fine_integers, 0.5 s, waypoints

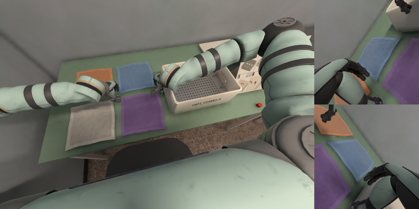R 422 -106 943, 0 -2 -100, 99 16 0, 50, tips 13 8 105, 18 71 105, 3 71 106. L 432 112 937, 0 3 -100, -97 24 0, 50, tips 13 -8 104, 18 -70 105, 3 -71 105. Base. Camera 98 -15 1402, 45 -12 -88, -22 -97 2
42241,-10574,94345,20205,23845,-260,5021,1293,785,10479,1783,7051,10518,317,7082,10552,43162,11177,93714,-19240,24559,330,5014,1278,-782,10410,1793,-7021,10510,320,-7091,10539,0,0,0

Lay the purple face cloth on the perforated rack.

41984,-10415,82020,22757,21695,-20,5014,1297,774,10478,1779,7056,10515,321,7093,10550,43008,10014,82030,-21688,22723,48,5016,1283,-775,10410,1790,-7040,10511,324,-7103,10538,-3,14,1
